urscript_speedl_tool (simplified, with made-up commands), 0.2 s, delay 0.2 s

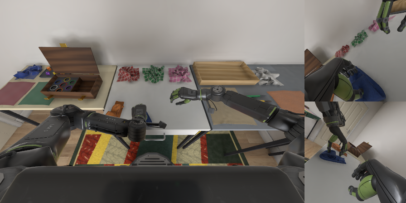R 137 510 351, -48 87 12, -85 -49 21, 24, tips 15 27 124, 21 66 125, 4 67 125, -13 67 122, -27 68 110. L -52 538 278, -2 97 24, 6 24 -97, 46, tips 15 -16 124, 21 -77 126, 4 -78 126, -12 -77 122, -28 -80 109. Base. Head 0 55. Camera 1362, 0 82 57, 100 0 0

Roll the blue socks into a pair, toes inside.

right: speedl(in_tool([0.000, 0.000, 0.000, 0.00, 0.00, 0.00]), a=5)
right: rq_move(191)
right: set_thumb([0.000, 0.000, 0.000])
right: set_index([0.000, 0.000, 0.000])
right: set_middle([0.000, 0.000, 0.000])
right: set_ring([0.000, 0.000, 0.000])
right: set_little([0.000, 0.000, 0.000])
left: speedl(in_tool([-0.005, -0.008, -0.022, -0.09, -0.01, 0.00]), a=5)
left: rq_move(71)
left: set_thumb([0.000, 0.080, 0.000])
left: set_index([0.000, -0.085, -0.002])
left: set_middle([0.000, -0.083, -0.002])
left: set_ring([0.000, -0.076, 0.000])
left: set_little([0.005, -0.060, -0.005])
set_base([0.000, 0.000, 0.00])
set_head([0.00, 0.00])
